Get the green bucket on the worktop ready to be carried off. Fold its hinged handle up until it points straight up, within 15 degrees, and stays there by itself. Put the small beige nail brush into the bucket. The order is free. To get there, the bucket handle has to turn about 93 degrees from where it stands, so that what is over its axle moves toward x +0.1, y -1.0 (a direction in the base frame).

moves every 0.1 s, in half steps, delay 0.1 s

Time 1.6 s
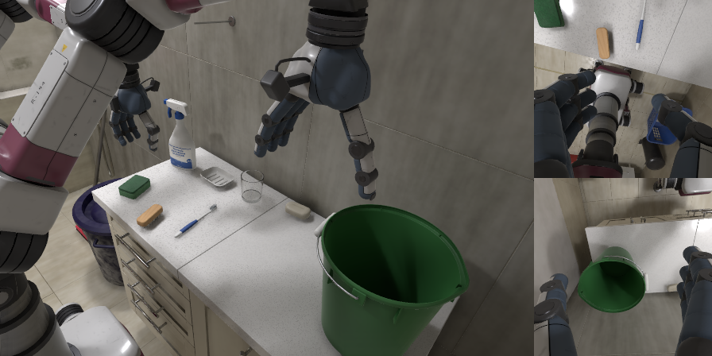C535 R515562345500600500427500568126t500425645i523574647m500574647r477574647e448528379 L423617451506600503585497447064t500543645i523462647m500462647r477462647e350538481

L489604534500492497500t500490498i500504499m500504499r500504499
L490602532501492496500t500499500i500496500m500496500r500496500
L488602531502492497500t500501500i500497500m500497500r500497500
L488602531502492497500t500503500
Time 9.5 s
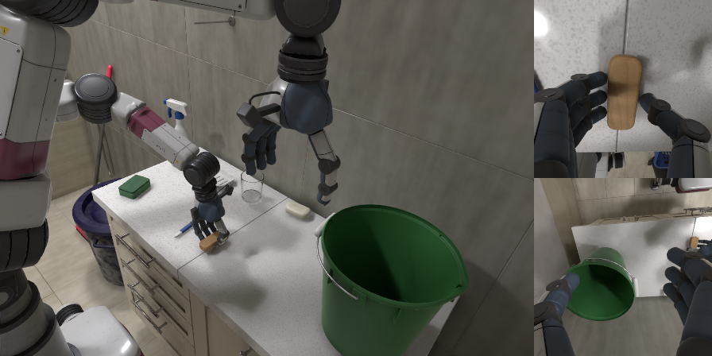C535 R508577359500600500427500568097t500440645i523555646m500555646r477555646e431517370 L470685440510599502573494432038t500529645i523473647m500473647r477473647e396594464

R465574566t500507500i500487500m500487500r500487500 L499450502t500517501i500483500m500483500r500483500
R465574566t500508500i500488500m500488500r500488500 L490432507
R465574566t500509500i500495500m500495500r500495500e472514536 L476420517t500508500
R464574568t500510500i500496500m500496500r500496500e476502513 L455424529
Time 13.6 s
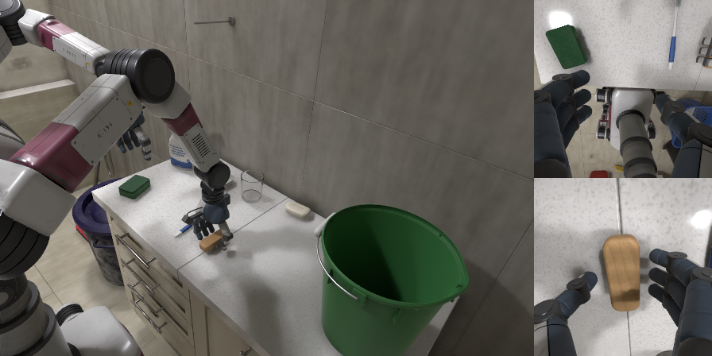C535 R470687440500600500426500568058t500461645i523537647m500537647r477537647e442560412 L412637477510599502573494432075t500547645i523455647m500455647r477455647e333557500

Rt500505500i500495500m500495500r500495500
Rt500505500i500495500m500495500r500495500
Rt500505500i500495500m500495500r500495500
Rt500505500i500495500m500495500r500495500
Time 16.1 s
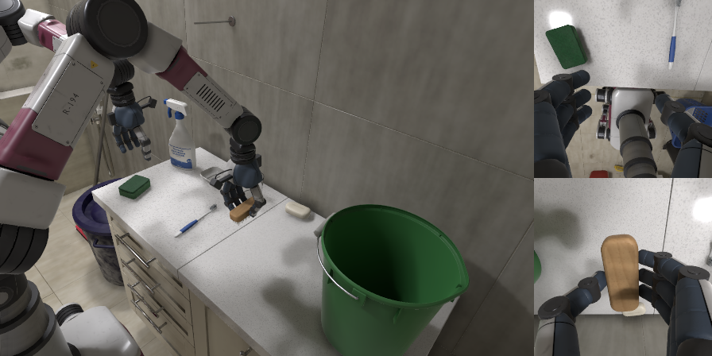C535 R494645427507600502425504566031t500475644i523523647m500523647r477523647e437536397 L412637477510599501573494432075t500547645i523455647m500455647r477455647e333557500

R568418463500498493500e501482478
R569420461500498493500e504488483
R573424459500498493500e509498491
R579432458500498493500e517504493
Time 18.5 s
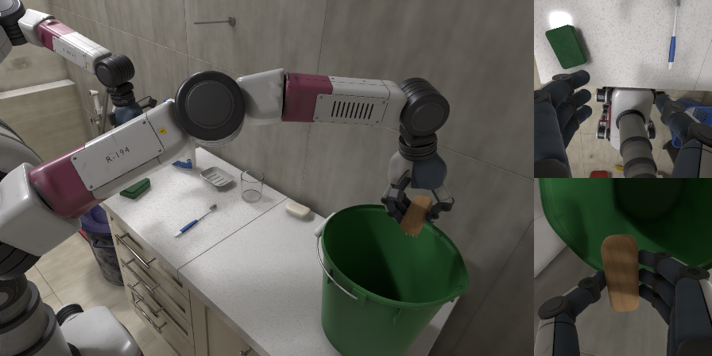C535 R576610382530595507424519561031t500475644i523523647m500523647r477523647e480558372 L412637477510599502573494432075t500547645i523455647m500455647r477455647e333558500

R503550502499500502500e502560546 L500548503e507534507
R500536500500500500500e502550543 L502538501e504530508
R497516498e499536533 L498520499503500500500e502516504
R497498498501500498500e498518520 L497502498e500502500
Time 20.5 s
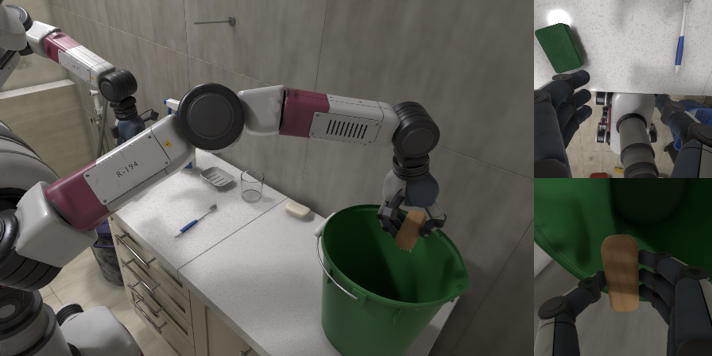C535 R577620382530595507424520561031t500475644i523523647m500523647r477523647e479563375 L412647477510600501573494432075t500547645i523455647m500455647r477455647e335564501

R496522499499500504500
R493546500499500509500e509524511
R491568496497500510500
R488582496496500512500
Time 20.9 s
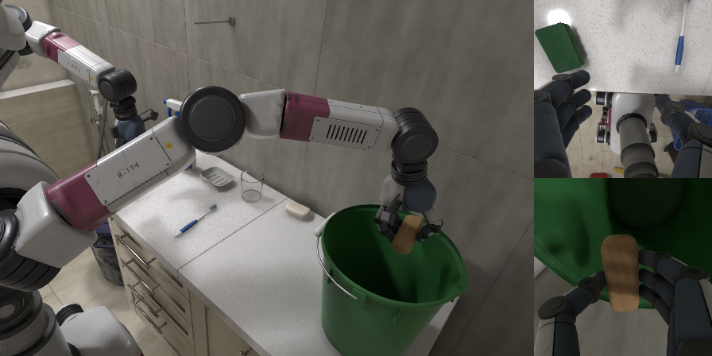C535 R575626382526596506423517561031t500475644i523523647m500523647r477523647e481567377 L412647477510599501573494432075t500547645i523455647m500455647r477455647e335564501

R485592497497500515500
R483600496496500517500
R485604494496500517500
R488604496498500513500
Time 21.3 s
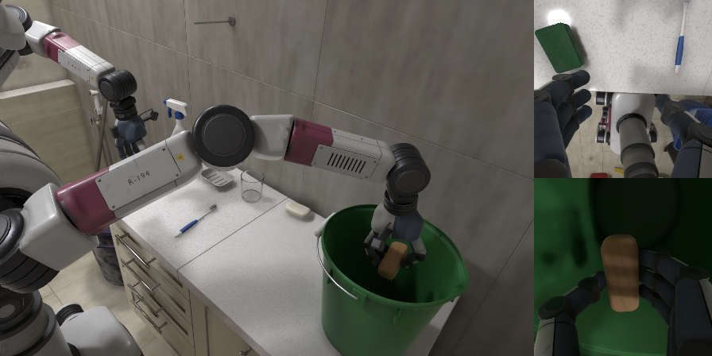C535 R572644381517598504422511561031t500475644i523523647m500523647r477523647e484574378 L412647477510599501573494432075t500547645i523455647m500455647r477455647e335564501

R492604497499500509500t500514496i500491497m500491497r500491497
R496604499
R497596500e514550498
R500584500
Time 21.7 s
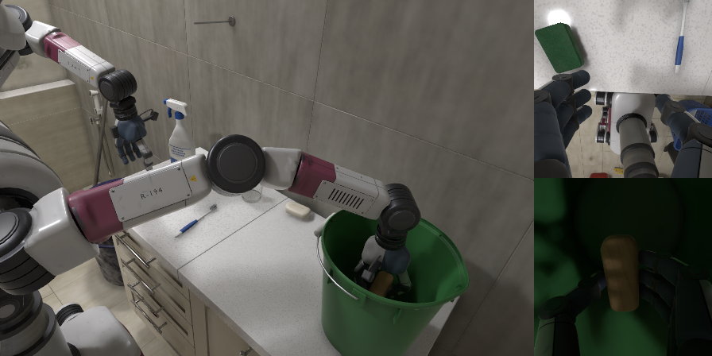C535 R570666381510599502421507561031t500474645i523523646m500523646r477523646e488588378 L412647477510599501573494432075t500547645i523455647m500455647r477455647e335564501

R501568498
R500556500
R499538502
R498524499
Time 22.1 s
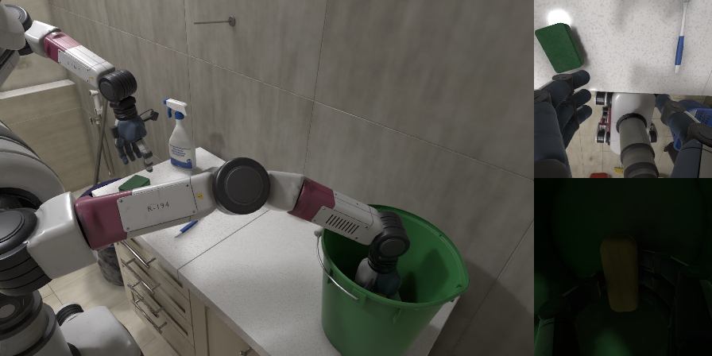C535 R570682381510599502421507561031t500474645i523523646m500523646r477523646e490597377 L412647477510599501573494432075t500547645i523455647m500455647r477455647e335564501

hold
hold
hold
R500500500
Re504494491
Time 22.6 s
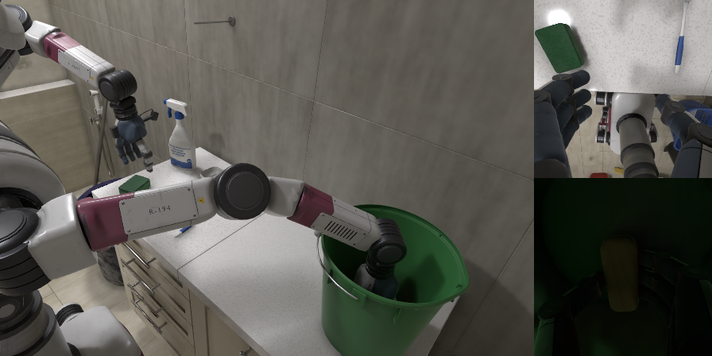C535 R570685381510599502421507561031t500474645i523523646m500523646r477523646e490599377 L412647477510599501573494432075t500547645i523455647m500455647r477455647e335564501

Re506490485
R500498500t500508498i500496499m500496499r500496499
R500496500t500501500i500500501m500500501r500499500
R500494500t500498500i500502500m500502500r500502500
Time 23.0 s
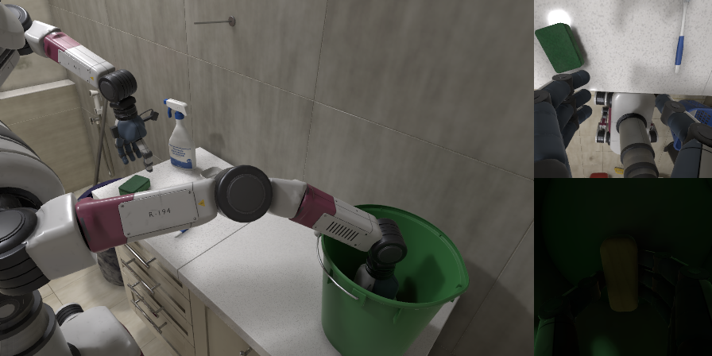C535 R570685380510599502421507561031t500474645i523523646m500523646r477523646e491598375 L412647477510599501573494432075t500547645i523455647m500455647r477455647e335564501

R502492501t500497500i500503500m500503500r500503500
R500488500t500496500i500504500m500504500r500504500
R500480500t500492500i500508500m500508500r500508500
R500464500t500488500i500513500m500513500r500513500
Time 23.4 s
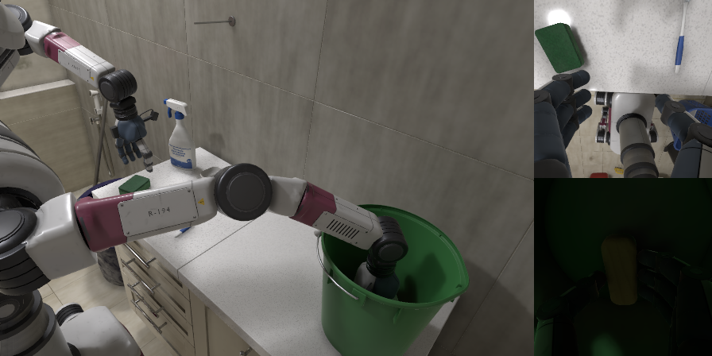C535 R570683380510599502421507561037t500471645i523526647m500526647r477525646e490597375 L412647477510600501573494432075t500547645i523455647m500455647r477455647e335564501

R500444500t500490500
R499422502r500508500
R500402500i500504500m500504500e488438496
R502392501500500500500e485436490
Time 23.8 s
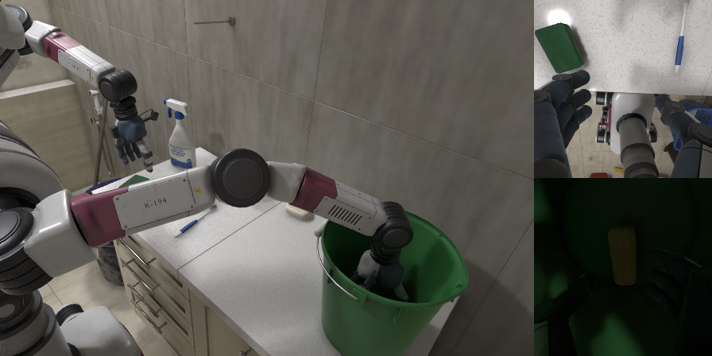C535 R570672381510599502421507561058t500461645i523537647m500537647r477537647e489589376 L412647477510600501573494432075t500547645i523455647m500455647r477455647e335564501

R504390501500500497500
R506390502502500494500
R509390501501500491500
R512390504503500490500
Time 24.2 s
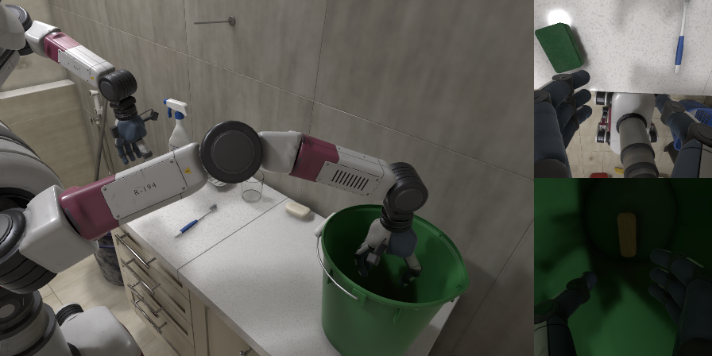C535 R571649381513599503421508561061t500460645i523539647m500539647r477538647e486576375 L412647477510600501573494432075t500547645i523455647m500455647r477455647e335564501

R514392505504500488500
R504394508502500487500e476450495
R488398514498502486500e463440511
R459416527494502488500e440430536
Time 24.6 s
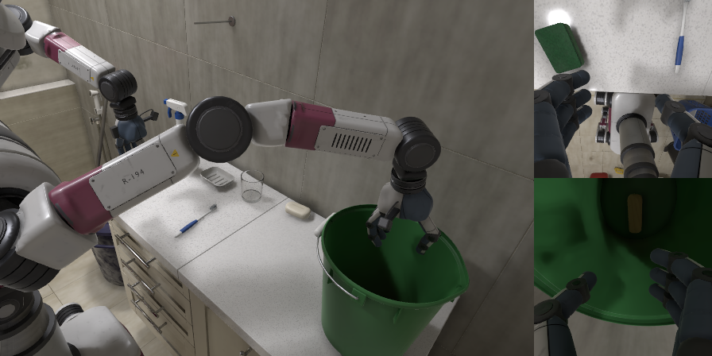C535 R573625382522598505422514561061t500460645i523539647m500539647r477538647e481566374 L412647477510600501573494432075t500547645i523455647m500455647r477455647e335564501

R428448540489502492500e413428561
R406478543485502494500e401440577
R398496543481502496500e396456578
R403510544480502498500
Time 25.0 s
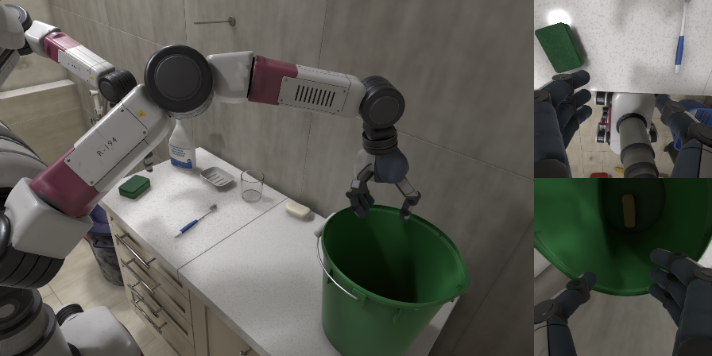C535 R560613389529596498424524561061t500460645i523539647m500539647r477538647e464551385 L412647477510600501573494432075t500547645i523455647m500455647r477455647e335564501

R414526542477504498500
R433538536475504497500
R460542528478504497500
R481532516484502498500
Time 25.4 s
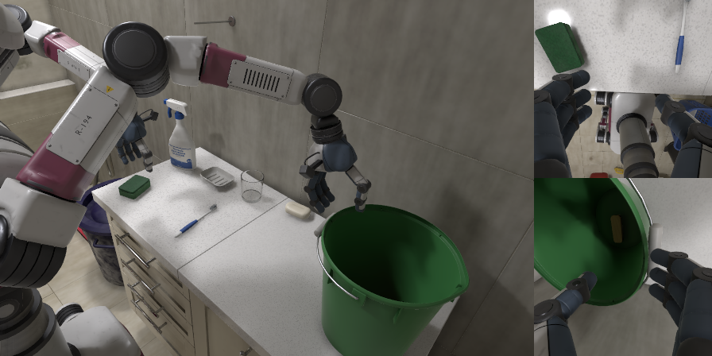C535 R542617397532593482427536557061t500460645i523539647m500539647r477538647e445550401 L411647477510600501573494432075t500547645i523455647m500455647r477455647e335564501

R492516504
hold
hold
hold
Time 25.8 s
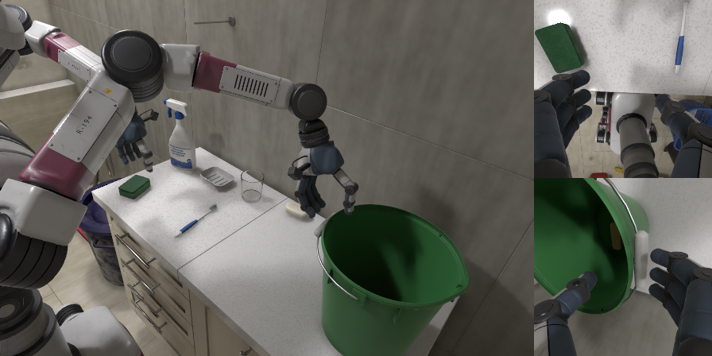C535 R539622399532591475428541555061t500460645i523539647m500539647r477539647e442554406 L412647477510599501573494432075t500547645i523455647m500455647r477455647e335564501

R503520500
R504540501500502500500
R504556501
R506560499500502500500e517518504
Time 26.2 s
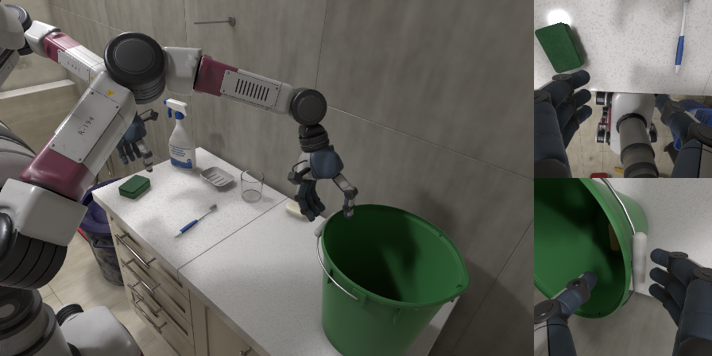C535 R540627399532591475428541556061t500460645i523539647m500539647r477539647e444557408 L412647477510599501573494432075t500547645i523455647m500455647r477455647e335564501

R511548491e522512496
R519532487e526512494
R520516485e521510495
R515504486
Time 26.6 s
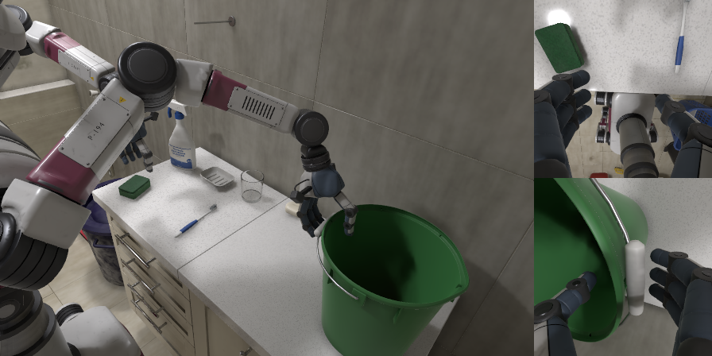C535 R542636397532591474428541556061t500460645i523539647m500539647r477539647e448559407 L412647477510599501573494432075t500547645i523455647m500455647r477455647e335564501

R507492493
R503480500
R499472502503502500500
R497466500
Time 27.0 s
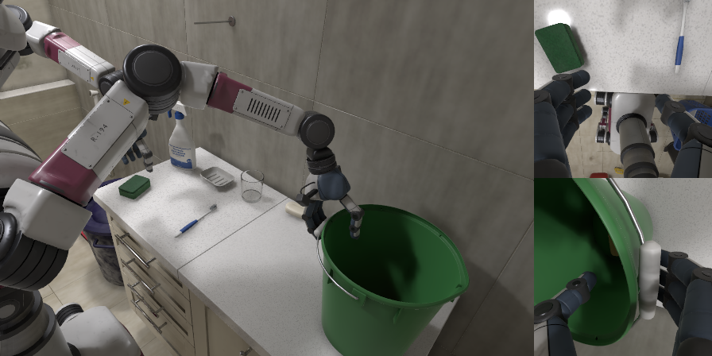C535 R544635395532591474428541556061t500460645i523539647m500539647r477539647e449559406 L412647477510599501573494432075t500547645i523455647m500455647r477455647e335564501

R498456499507500497500
R500448497510500493500
R503438492514498490500
R506432487515498489500e484452467
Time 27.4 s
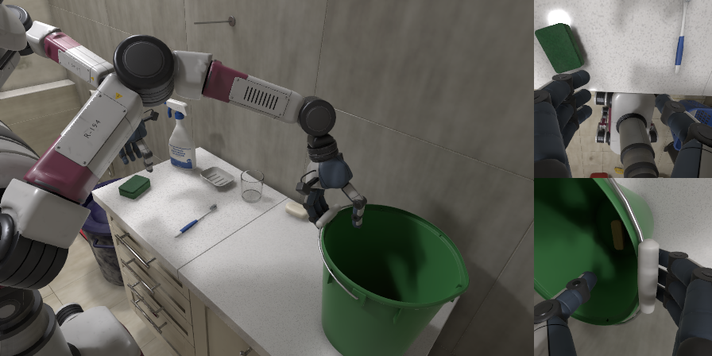C535 R544626395534592479430540559062t500460645i523539647m500539647r477539647e447555404 L412647477510600501573494432075t500547645i523455647m500455647r477455647e335564501

R517430480515498489500e490452459
R523430475515498489500
R531436470515498493500
R539440466514496498500e528486464
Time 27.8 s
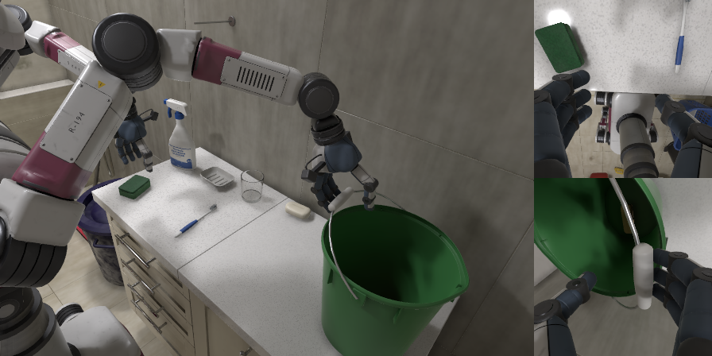C535 R547611392542590490432539562062t500460645i523539647m500539647r477539647e445545396 L412647477510600501573494432075t500547645i523455647m500455647r477455647e335564501

R547448462511496505500e549506469
R552456461510496510500e565514460
R552468461509496511500e570514446
R551476460507496510500e567516440
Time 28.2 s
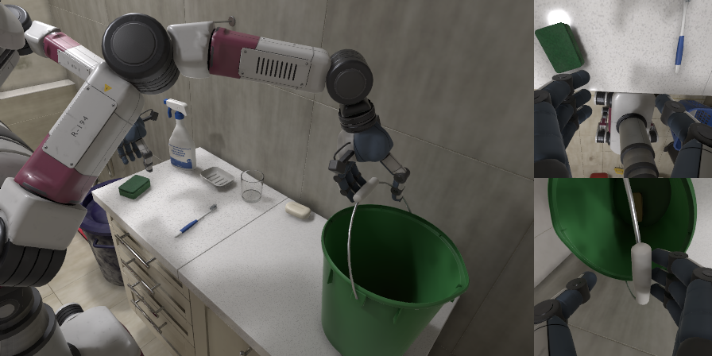C535 R556599384539592499429531563062t500460645i523539647m500539647r477539647e454545388 L412647477510599501573494432075t500547645i523455647m500455647r477455647e335564501

R545484464507498507500e562520443
R541490470507498507500
R532492476505498506500
R524496480505498503500
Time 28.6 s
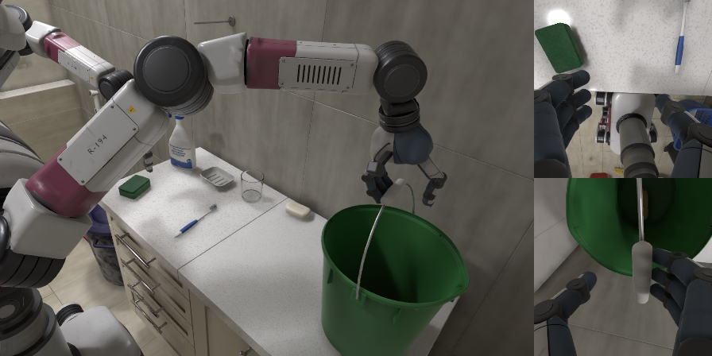C535 R566595377532595505426522563062t500460645i523539647m500539647r477539647e468549376 L412647477510599501573494432075t500547645i523455647m500455647r477455647e335564501

R516498487
R511498491502500501500
hold
hold
